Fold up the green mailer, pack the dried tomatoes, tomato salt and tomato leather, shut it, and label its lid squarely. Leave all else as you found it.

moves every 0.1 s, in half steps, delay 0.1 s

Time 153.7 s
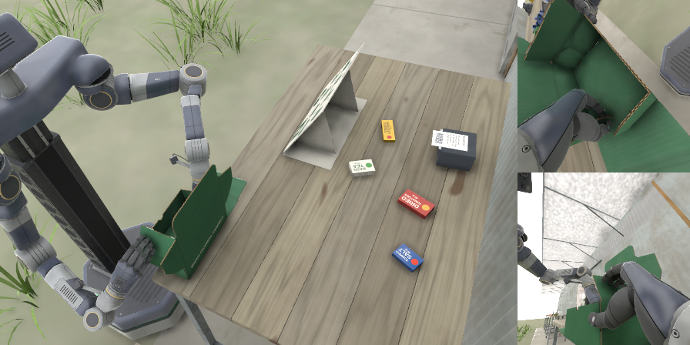C550 R393750398541504591542410485066t517506624i521587625m504587625r487588622l472589609e305760400 L438767439526595517535474590019t518457623i519445622m502402623r488393622l472395602e429702528

R504502500t497502500
Rt496502500m500499501
R504502500499500503500
R505500506490498507500
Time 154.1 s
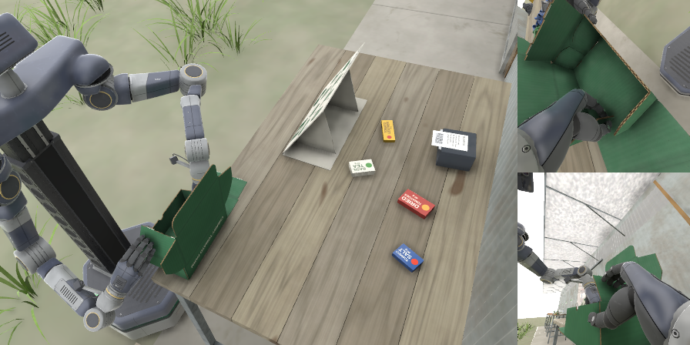C550 R393750398541505591542411486066t517506624i521587625m504587625r487588622l472589609e305760399 L438767439526595517535474590019t518457623i519445622m502402623r488393622l472395602e429702528

R507496510479496515500t495502500
R510496511472496519500r500499500e490498485
R510498511468496516500t496503500
R510500511468494516500
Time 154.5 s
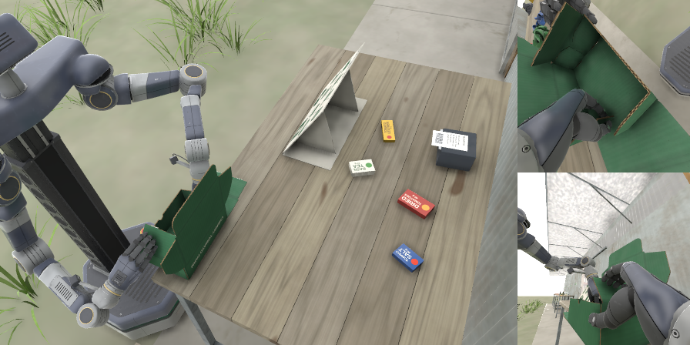C550 R394750400537527589552415504066t515506624i521587625m504587626r487588621l472589609e303760397 L438767439526595517535474590019t518457623i519445622m502402623r488393622l472395602e429702528

R512500510471494517500
R511500508471494517500t496504500
R509502509469494518500
R509504509470496520500
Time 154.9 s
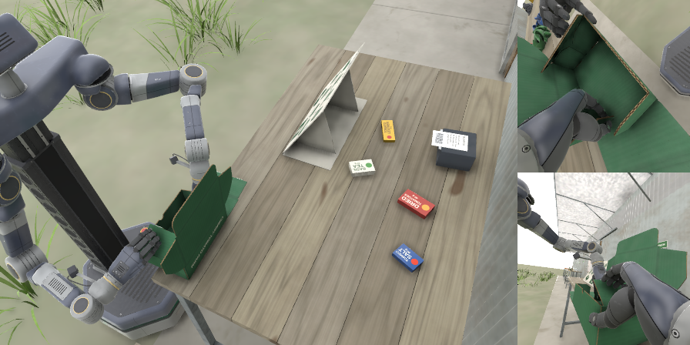C550 R395751402528551581562426525065t515506625i521587625m504586626r488588621l472589609e302758390 L438767439526595517535474590019t518457623i519445622m502402623r488393622l472395602e429702528

R508506507472498521500r500498500e493484456
R506506504472502521500
R504506503472506519500
R501506502473508518500
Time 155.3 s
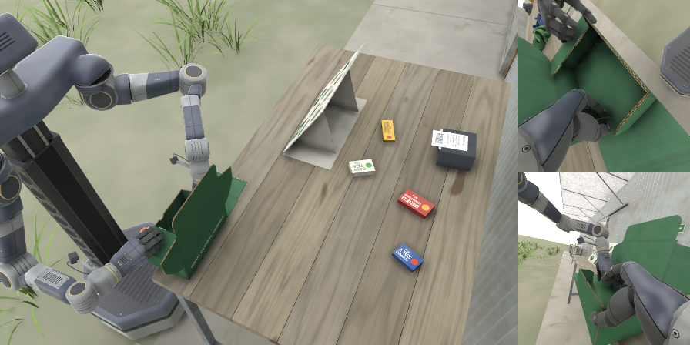C550 R395753403520570568573443538063t514508625i521587625m504586626r488588621l472589609e300755382 L438767439526595517535474590019t518457623i519445622m502401623r488393622l472395602e429702528

R499506498473512518500
R494506496471516515500
R490504494471516510500t499500500e482496500
R490502494472514507500t500499500e483496497
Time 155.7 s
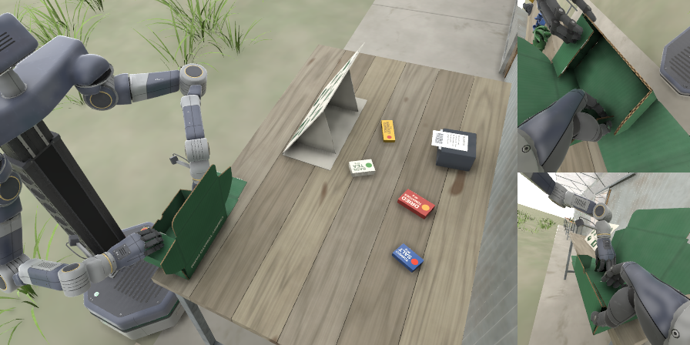C550 R394754402518585550582459540062t512509625i521587625m504586626r488588621l472589609e297754381 L438767439526595517535474590019t518457623i519444622m502401623r488393622l472395602e429702528

R489502492471512504500t501498500e486496498
R493502490472500498500t502498500r499496500
R498504487474486493500t502498500m500499499
R504506487478476493500
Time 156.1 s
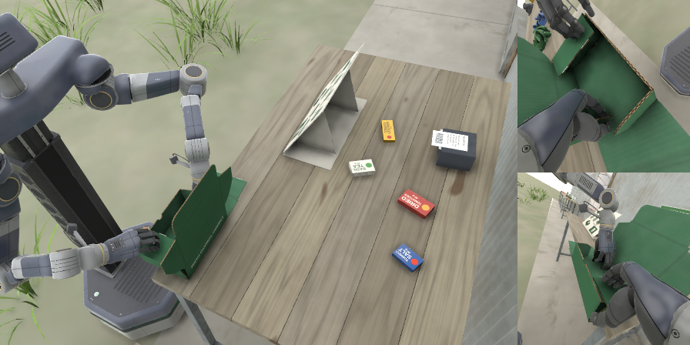C550 R392754400520593530582467547065t514507625i521587625m505589626r487587621l472589609e296752378 L438767439526595517535474590019t518457623i519444622m502401623r488393622l472395602e429702528

R509508491485470492500m499497499r500498501
R512510494488468495500
R515510495491468496500m499497500
R519510497491466496500r500501500
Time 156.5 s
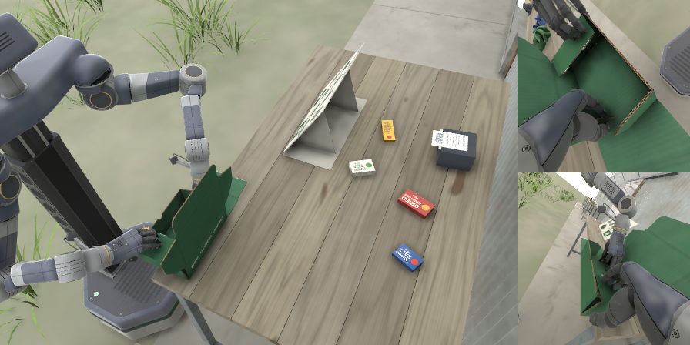C550 R394755398519595525564469570065t515507625i521587625m504586624r487585622l472589609e300748369 L438767439526595517535474590019t518457623i519444622m502401623r488393622l472395602e429702528

R522512500492466497500m499498501
R524514503491466500500r500502499
R525514505492468502500
R518508504496478502500m500499501
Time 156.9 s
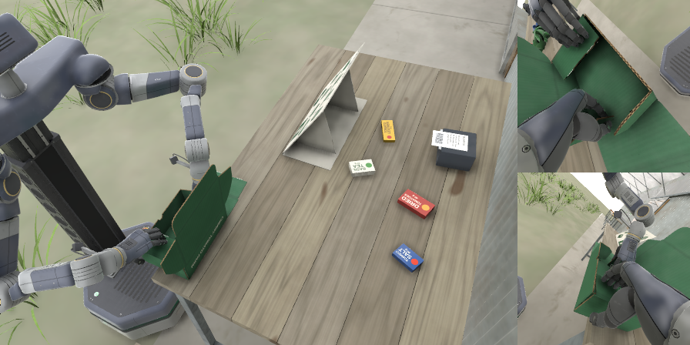C550 R398757399514596523545473585065t515507625i521587625m503586625r487587621l472589609e311742360 L438767439526595517535474590019t518457623i519444622m502402623r488393622l472395602e429702528

R507504501
R503502501500498500500m500500501
hold
R503504501t500502500i500497500r500496500l500497500
R504506498501498502500t500504500i500495500r500495500l500495500
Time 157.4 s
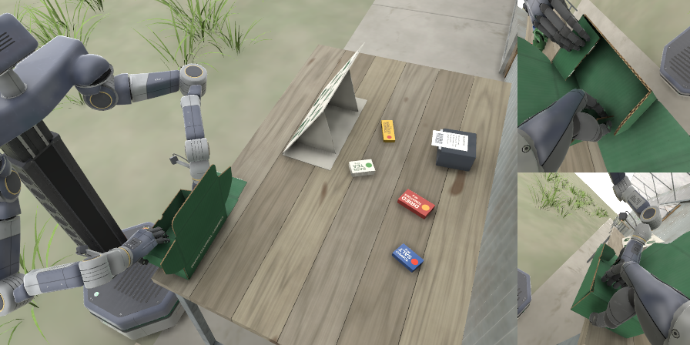C550 R399757399513596523544473586065t515507625i521587625m503586626r487587621l473589609e312741359 L438767439526595517535474590019t518457623i519444622m502402623r488393622l472395602e429702528

R504508495m501500500r500495500
R505510497494498505500t500504500i500501500r500495500l500496500
R504512500483498511500t500504500r500495500l500495500e518476478
R504514503475500513500t500504500r500495500l500495500e524470472
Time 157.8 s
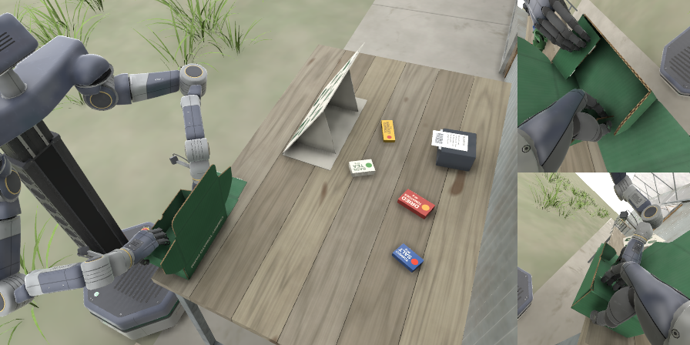C550 R399759398510597520543477587059t515511625i521585625m504586626r487580621l473583609e315739356 L438767439526595517535474590019t518457623i519444622m502402623r488393622l472395602e429702528

R504514503475500513500t500504500r500501500l500495500
R504512503475500513500t500504500l500495500
R502512499475500513500t500504500l500495500
R501512497475500513500t500504500l500495500
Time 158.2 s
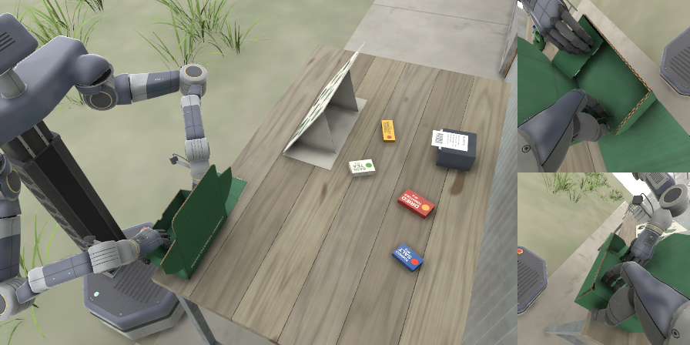C550 R399761398501600501544498590055t515516625i521586625m504586626r487581621l473576609e321733352 L438767439526595517535474590019t518457623i519444622m502402623r488393622l472395602e429702528

R501512497475500513500t500504500l500495500
R499510498477500512500t500504500l500495500
R499510498479502511500t500504500l500495500
R499508498483500511500t500504500l500495500
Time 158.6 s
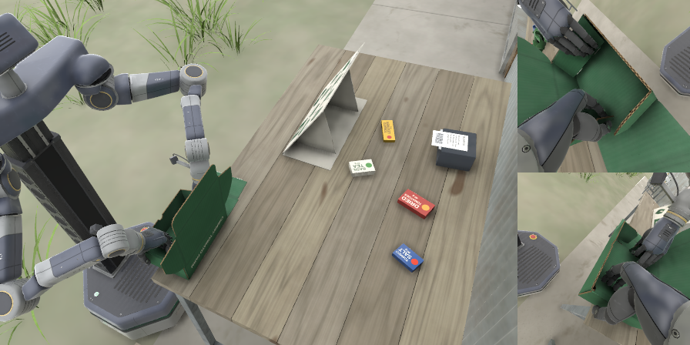C550 R398763397491598481544521587050t515521625i521586625m504586626r487581621l473569609e328728350 L438767439526595517535474590019t518457623i519444622m502402623r488393622l472395602e429702528

R500506496485500510500t500504500l500498500
R499508494484500508500t500504500l500501500
R499506494488500506500t500504500
R498504496493500504500t500504500
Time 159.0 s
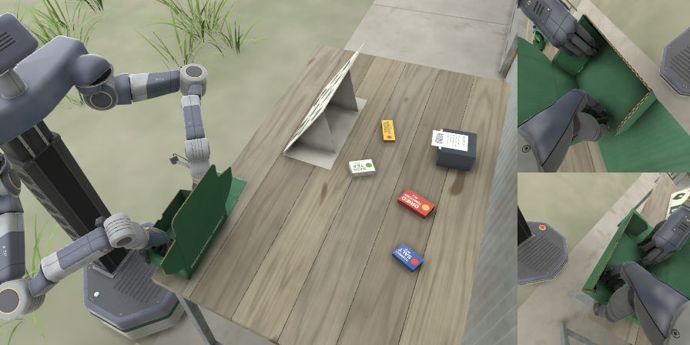C550 R398764396486595471542532585046t515525625i521586625m504586626r487581621l473568609e333724349 L438767439526595517535474590019t518457623i519444622m502401623r488393622l472395602e429702528

R498504496t500504500e502490495
R498502496t500504500e498494496
R500502496t500504500
R500502496
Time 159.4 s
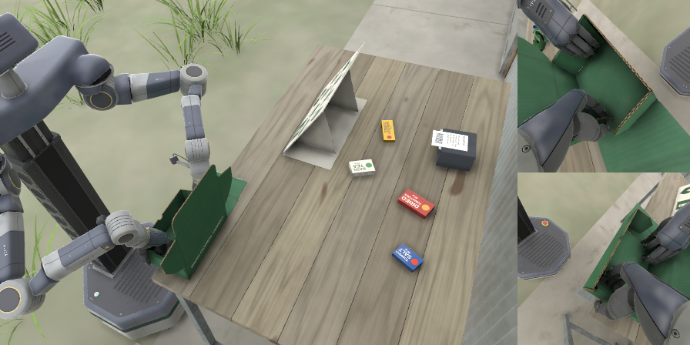C550 R398764395486594469542534584041t515530625i521586625m504586626r487581621l473569609e333723348 L438767439526595517535474590019t518457623i519444622m502402623r488393622l472395602e429702528

Rt500503500
R498502496t500504500
R500502496
R500502496t499504500
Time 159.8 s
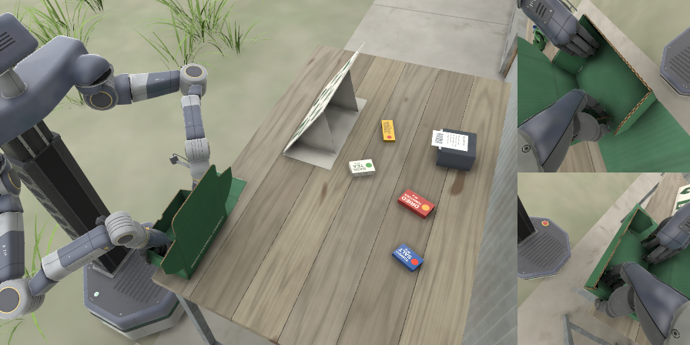C550 R397764394486594469542534584037t516534625i521586625m504586626r487582621l473570609e333724348 L438767439526595517535474590019t518457623i519444622m502402623r488393622l472395602e429702528

Rt499504500
Rt500504500
Rt501505498i500497500m500498500l500512500
R499502498512502496500t501507497i500495500m500497499
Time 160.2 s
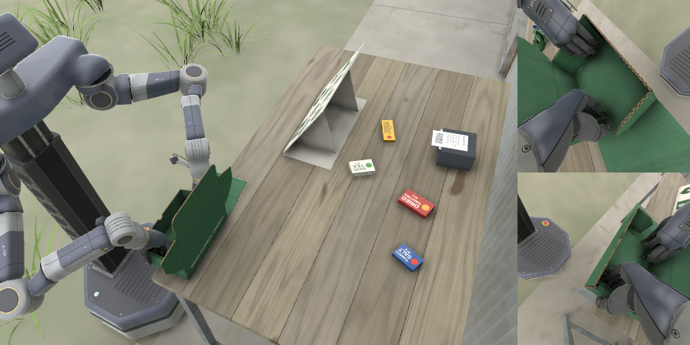C550 R397764394486594469542534584034t515538625i521586625m504586626r487582621l473571609e333724348 L438767439526595517535474590019t518457623i519444622m502402623r488393622l472395602e429702528

R498502496524500490500t501508497i500494500m500496499l500509500
R498500496529500485500t501508497r500498500l500501500
R498500496530500485500t501509497i500495500m500497500l500501500
R500500496530500485500t501509497
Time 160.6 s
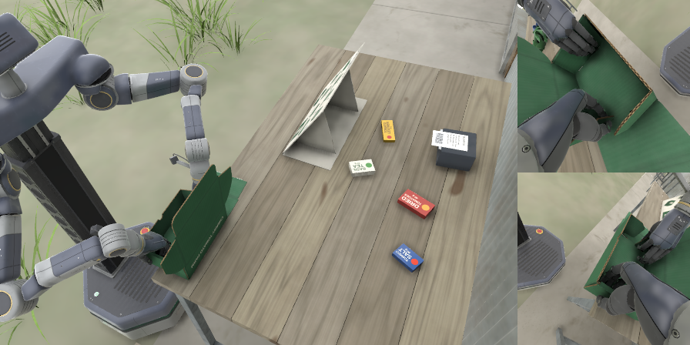C550 R397765394493599486544515588027t515540623i521582626m504583625r487581621l473581610e322731350 L438767439526595517535474590019t518457623i519444622m502402623r488393622l472395602e429702528

R500502496529500487500t502510496i500495499m500498500r500498500 L506524508
R501502497531500486500t502511496i500495500m500497500
R499502498530500485500t502512496i500495500e461530524
R499502498529500485500t501513495i500495500r500498500
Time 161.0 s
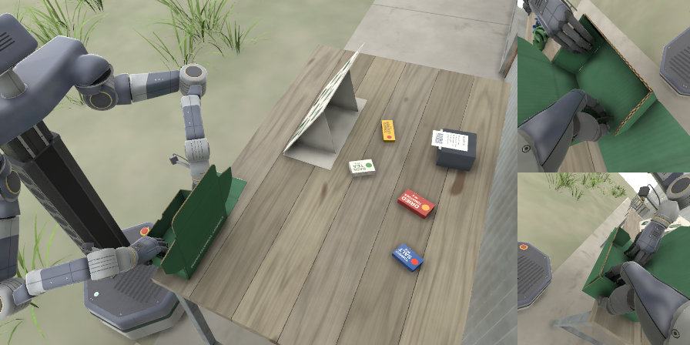C550 R397765393505599510544489589023t515542623i521580625m505581625r487580621l473582610e312738356 L438767439526595517535474590019t518457623i519444622m502402623r488393622l472395602e429702528

R500502500525500487500t501514494i500494499m500497499
R502502504516500492500t502515494i500494499r500497500
Rt502516494i499494499m500497499
Rt502517493i499494499r501497500
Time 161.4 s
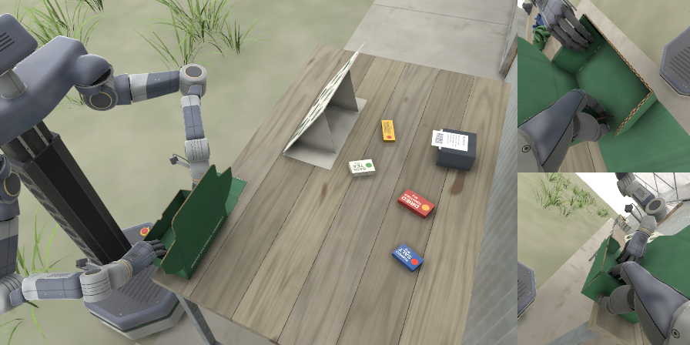C550 R397765393513596524543473586020t515543623i521578625m505579624r487579622l473582610e309742360 L438767439526595517535474590019t518457623i519444622m502402623r488393622l472395602e429702528

Ri500493499
Rt502518492i500492499m500497500r500496499
R504502507488500508500t502519492
R505502509476500514500t502520491i500491499m500496500
R505502509468498516500t503521490
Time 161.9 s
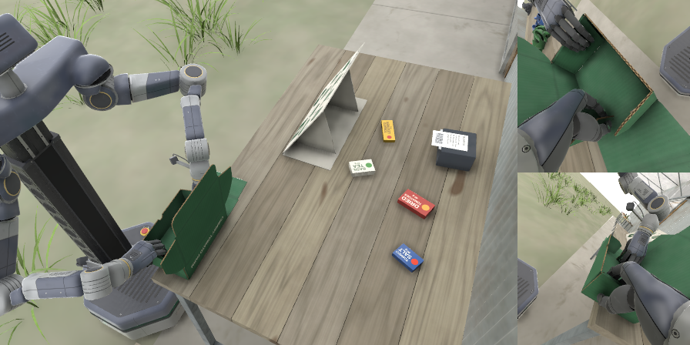C550 R397765393508598516544482588020t515543623i521577625m505578625r487578621l473582610e311739357 L438767439526595517535474590019t518457623i519444622m502402623r488393622l472395602e429702528

R505504509466498517500t503524489i500489498m500495499
R504508507465500520500t503525488e546458467
R503508505465500520500t503527487i499488498m500495499e550456470
R504510503464500518500t504529486e554460479
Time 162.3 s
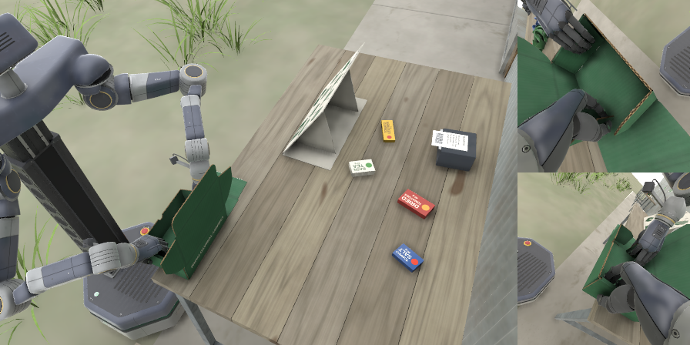C550 R397764394496600492544509589020t515542624i521577624m504577624r487577621l473582610e321731350 L438767439526595517535474590019t518457623i519444622m502401623r488393622l472395602e429702528

R503512501466500517500t504530484i500488499m500495500r501497500e554466486
R500514496486502507500t504532483e518488495
R497514490512502496500t505534482i500488499m500494500l500499500
R496514488526500489500t505535481i500487499m500493500
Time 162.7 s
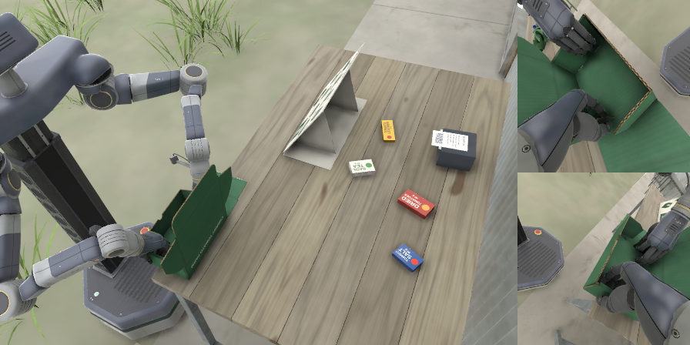C550 R397764394494599487544514589021t515542624i521577624m505578624r488577621l473582610e323729349 L438767439526595517535474590019t518457623i519444622m502401623r488393622l472395602e429702528

R497512490528500488500t505535480i500485498m500492499
R496512493528500488500
R498510496529500487500i499482496m500490497r500495499
R499510498530500485500
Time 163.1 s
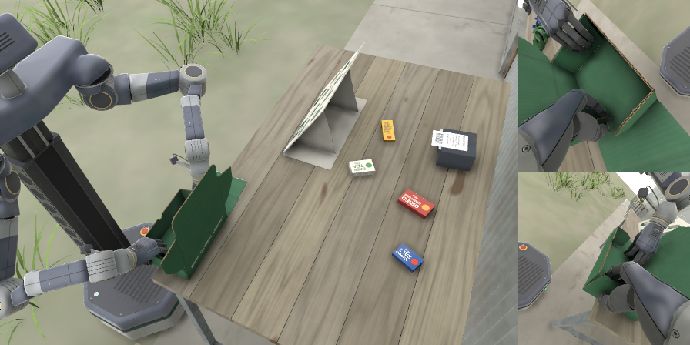C550 R396765392505599510544488589016t515547622i521578625m505578625r488578621l473582610e313737355 L438767439526595517535474590019t518457623i519444622m502402623r488393622l472395602e429702528

R500508500530500485500i499481496m500489497r500493499l500499500
R504504503520500490500t505528483m500491498e484516517
Rt504526485r500494499
Ri500487497m500496499l500497500
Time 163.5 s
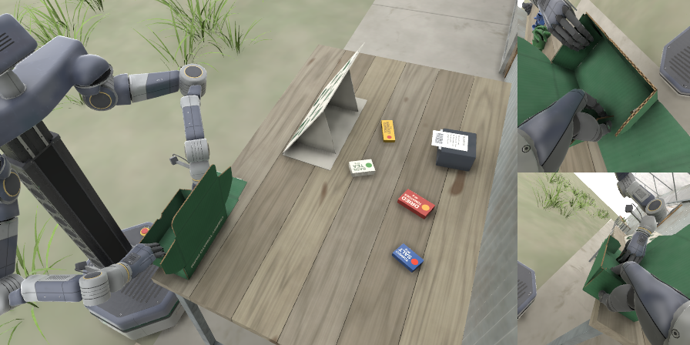C550 R396766392513596524542473586007t515550621i521571624m505572624r488573621l473582609e308741359 L438767438526595517535474590018t518457623i519444622m503403623r488393622l472395602e429702528

Rr500498500
Rr500499500l499497500
Rt504525485r500501500l499496500
hold
R504502507492502506500r500499500l500496500
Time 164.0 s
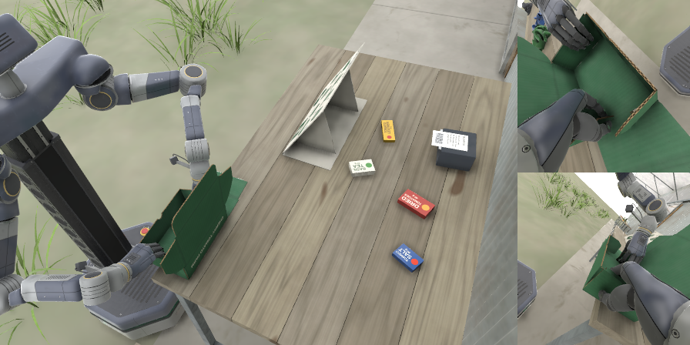C550 R396766392513596524542473587006t516550621i521571624m505572624r488573621l473579609e308741359 L438767439526595517535474590018t518457623i519444622m503403623r488393622l472395602e429702528

R504504507478502514500
R505506506471500515500t504528485i499485496m500493498r500496500l500496500
R505510506470500515500t504527486r500495499
R505514509469500518500l500497500
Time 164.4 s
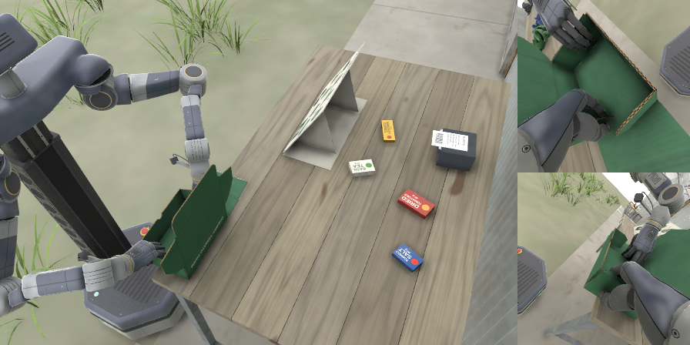C550 R396765391502600502545497589004t515553621i521571624m504572624r487572621l473575609e313736354 L439767439526595517535474590019t518457623i519444622m502402623r488393622l472395602e429702528

R506518508469500518500i500484496r500495499l500497500
R506522508468500516500t505531480m500494499
R506526508466500517500l499500500e552468483
R505530506465500520500e556466487
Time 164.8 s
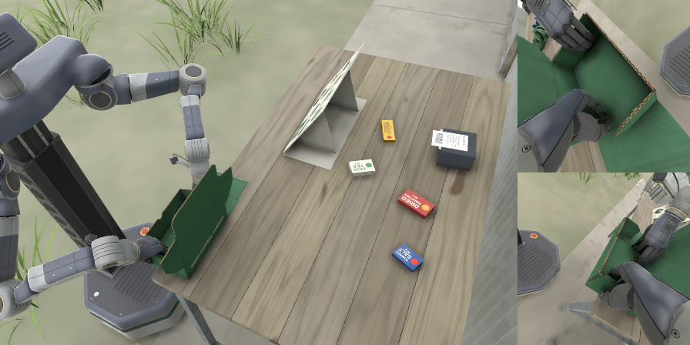C550 R396766392491598480543522587004t515551622i521570624m504571623r487570621l473572609e323728349 L439767439527595517535474590019t518457623i518444622m502402623r488393622l472395602e429702528

R505530506467500519500e558472495
R504526503478502514500
hold
hold
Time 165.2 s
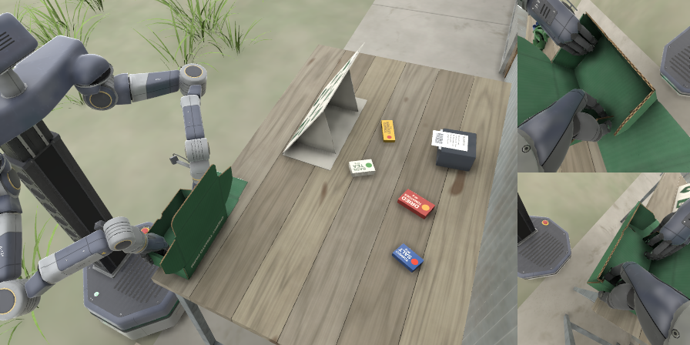C550 R396766392486594470542533584005t515550623i521569623m504570623r487570620l472573609e331724348 L439767439526595517535474590019t518457623i518444622m502401623r488393622l472395602e429702528

R501516497t504528484i499489498m500496500 L505516504t501484493i501509497m501493501
R501512497t501511495i500496499m500498500r500499500 L502506504t500494498i500503499m500497501
R502506499t500499500i500501500m500501500r500501500l500501500 L501498502t500501500i500499500m500499500
R502500499495500503500t500498500i500502500m500502500r500502500l500502500 L501486502t500502500i500498500m500499500
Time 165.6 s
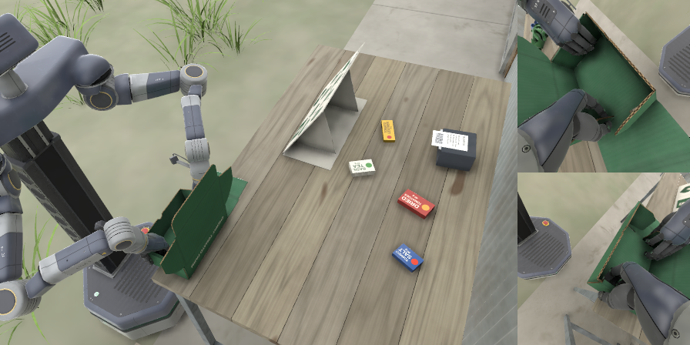C550 R396766392485594470542534584007t516548623i521570623m504571623r487570620l472573609e331724348 L439767439526595519535472590021t518458623i518443622m502400623r488393622l472395602e430701527

R502498499497500499500t500498500i500503500m500504500r500504500l500504500 L500458500t500503500i500498500m500497500
R503498501503500496500t500497500i500504500m500504500r500504500l500505500 L498430501t500504500i499497500m500496500
R501498502507500496500t499478501i500514502m500512501r500511501l500510500 L496418506500500500500t499523501i500481502m501493501e505454504
R503498501509500495500t500462500i500521502m500520502r500518501l500513500 L496422513496500505500t498530501i501476503
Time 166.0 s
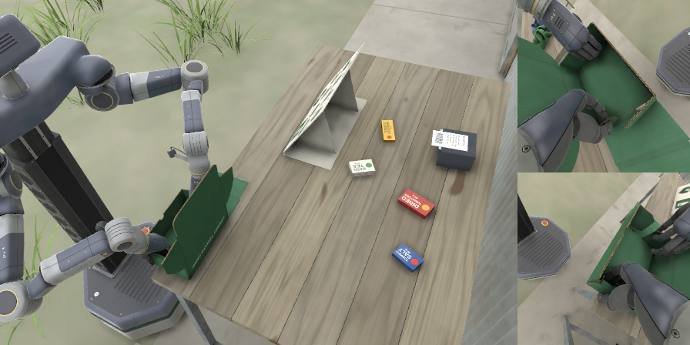C550 R398766392486595472542531585021t515541624i521577624m504577624r487576621l472580609e330725348 L439754440526594521535471589035t518466624i518436623m502396624r488393622l472395602e431694528

R505500502509500495500t500460501i500523502m500526502r500522501l500517497 L498436532486500512500t498526501i502479502m501498501
R505500502509500495500t500469500i500520499m500521500r500520500l500515495 L500452554478500518500t498514500i502489501m501500501
R506500504509500495500m500513500r500511500l500509497 L500468563474498520500t499506500i502495500m501502501
R506502504507502496500m500509499l500503499 L499480564472498521500m501504501e446544575
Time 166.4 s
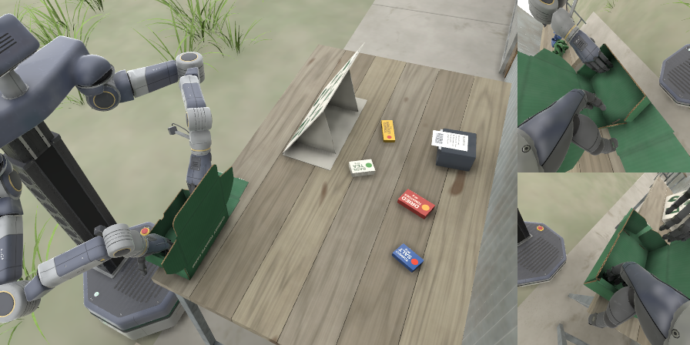C550 R399766393490597480543523587090t515499625i521604625m504604625r487601622l472599605e328727349 L438742449515599506537488592073t515492625i520415626m504393625r488393622l472395602e423697542

R505500502507500496500i500499500r500499500 L496486563472498521500m500506500
R503500501509500495500t500499500i500497501r500496500l500499501 L496488563472500521500m500507500
R503500501509500495500i500495501m500497500r500497500 L496492563472500521500m500507500
R504500500509500495500i500494501m500494501 L496500567472498521500m500506500r500501500l500501501
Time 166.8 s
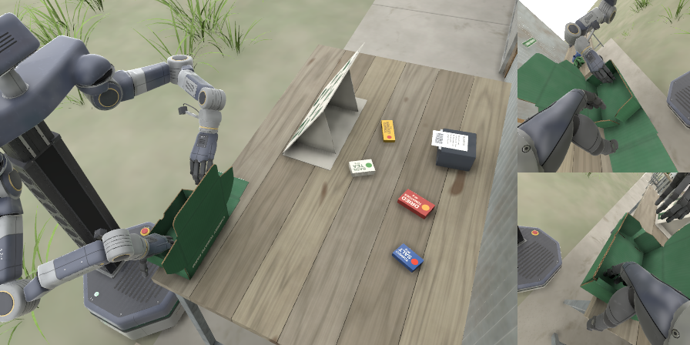C550 R401766393493599486544516588094t515496625i521602625m504607625r487598622l472598605e326729350 L437740462499599484536515592070t515493625i521414625m504402625r488393622l472395602e409709555

R507500501509500495500i500496500m500492501 L494516572473498518500m500506500r500503500l500502501e430554534
R507500501509500495500m500493500 L493532578472498516500m500506500r500505500l500504502e424556527
R510500502510500497500 L492548581471496515500m500507500r500506500l500504502e421562516
R516500501511500499500 L493558582470496511500m500506500r500506500l500503501e422560506
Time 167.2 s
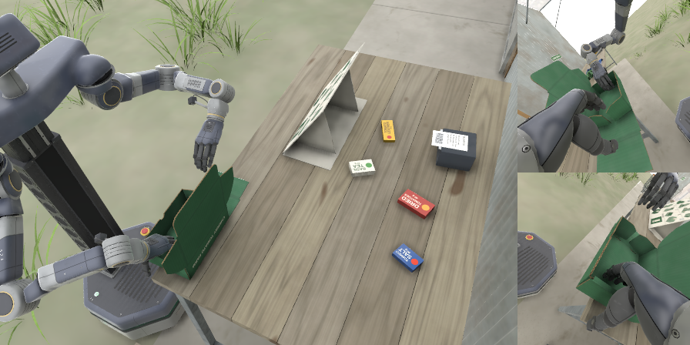C550 R403766394496600493544508589087t515496625i521597626m504598625r487598622l472598605e325730351 L436746478488592462530540587066t515493625i521414625m504409625r488399622l473402606e392722561

R522500500507500501500 L491564583471496510500r500506500l500502501e433552496
R526500498505500504500 L491566583471496510500r500506500l499502501e448542491
R527500500504500507500 L491566583471496510500r500507500l499502501e464534487
R529500499504500507500 L492562576473496509500r500507500l500504502e482524487
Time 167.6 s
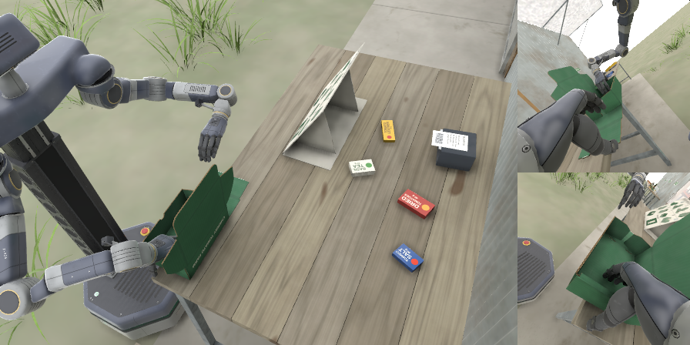C550 R409766394492600498544506590087t515496625i521598626m504598625r487598622l472598605e331729351 L434759496483579441524561575064t515493625i521414625m504413625r488407622l472406608e379733560

R529500499503500505500 L494538546485498505500r500506500l500504501e495512491
R524500499503500505500 L497512515l500503501
R513498498
hold
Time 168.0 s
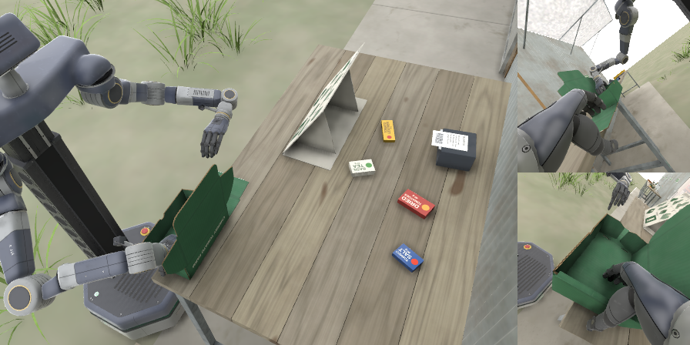C550 R414766394488599500544506590087t515496625i521598626m504598625r487598622l472598605e338726352 L433764502482574435521567571064t515493625i521414625m504413625r488412622l472410609e378734558

R497500499
hold
hold
hold
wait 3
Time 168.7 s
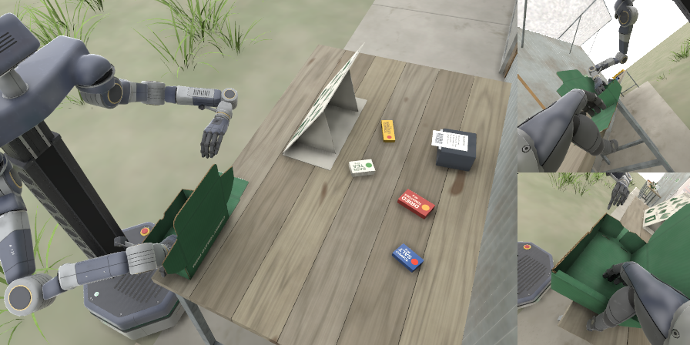C550 R414766394488599500544505590087t515496625i521598626m504598625r487598622l472598605e338726352 L433764502481575436521567571064t515493625i521414625m504413625r488412622l472411609e378734559

R499504498 L499544498488500504500
R499510498 L501588497477498507500
R501512497 L502600495475498508500e544526455
R501512497 L500592496479500506500e558514455
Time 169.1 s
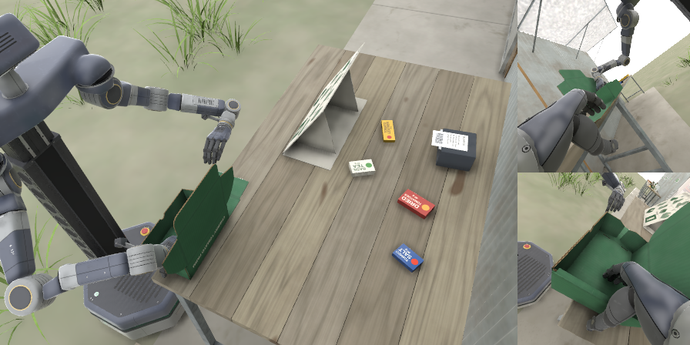C550 R414768393488599500544505590087t515496625i521598626m504598625r487598622l472598605e338727352 L434779501479564426518577562064t515493625i521414625m504413625r488412622l472411609e383739552

R502512499 L496572479484500504500e552514451
R502514499500498500500 L497550454490500503500e535516453
R501514497m499500501 L498518443494500501500e512516471
Rt500501499 L500484442494500501500e487516491
